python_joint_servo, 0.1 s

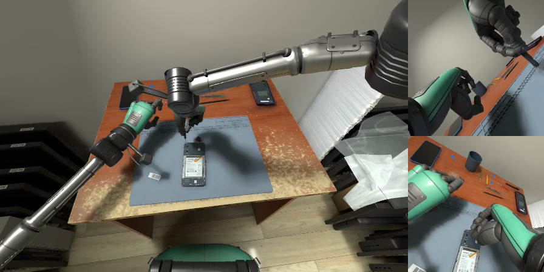R joints 108 12 -112 98 68 -69 106, 484 65 845, -16 11 -98, 97 -18 -18, 0, tips 16 37 124, 21 50 122, 4 48 119, -9 33 67, -19 34 62. L joints 10 39 -23 106 -14 -4 41, 578 161 825, 73 -24 -63, -54 37 -76, 10, tips 17 -29 107, 18 -65 108, 7 -44 74, -10 -41 65, -21 -40 59. Torso joints 217. Base. Head 0 44. Camera 148 0 1258, 60 0 -80, 0 -100 0
right.servo_j([1.888, 0.210, -1.956, 1.706, 1.184, -1.203, 1.845])
right.gripper.move(0.000)
right.move_thumb(0.016, 0.037, 0.124)
right.move_index(0.021, 0.050, 0.122)
right.move_middle(0.004, 0.048, 0.119)
right.move_ring(-0.009, 0.033, 0.067)
right.move_little(-0.019, 0.034, 0.062)
left.servo_j([0.171, 0.672, -0.394, 1.843, -0.241, -0.063, 0.720])
left.gripper.move(0.010)
left.move_thumb(0.017, -0.029, 0.107)
left.move_index(0.018, -0.065, 0.108)
left.move_middle(0.007, -0.044, 0.074)
left.move_ring(-0.010, -0.041, 0.065)
left.move_little(-0.021, -0.040, 0.059)
torso.move(0.217)
base.move(0.000, 0.000, 0.000)
head.move(0.003, 0.766)

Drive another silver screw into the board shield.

right.servo_j([1.887, 0.213, -1.955, 1.708, 1.184, -1.201, 1.846])
right.move_thumb(0.016, 0.044, 0.122)
right.move_index(0.020, 0.047, 0.121)
right.move_middle(0.005, 0.046, 0.118)
right.move_ring(-0.009, 0.032, 0.068)
right.move_little(-0.019, 0.033, 0.063)
head.move(0.004, 0.766)
